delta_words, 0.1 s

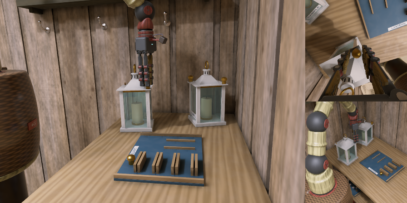R -26 138 1003, 0 100 0, -48 -1 -88, 34. Base. Camera 365, -1 22 97, 100 4 0

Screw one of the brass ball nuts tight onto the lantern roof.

R left 1 ccw 10 close 34 B500500500
